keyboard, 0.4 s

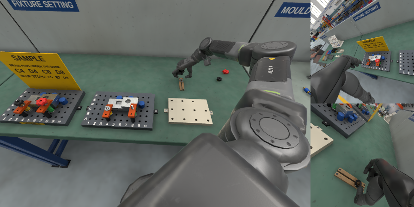R 167 513 605, 0 100 -1, -100 0 5, 25, tips 17 19 106, 17 74 107, 6 44 74, -10 40 66, -22 39 59. L -397 116 161, 0 100 0, 62 0 -79, 96, tips 15 12 123, 21 -106 124, 4 -106 125, -13 -107 122, -28 -104 102. Base. Head -38 51. Camera 546, 1 79 62, 100 -1 0

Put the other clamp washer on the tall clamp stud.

R> d2 f10 w2 x1
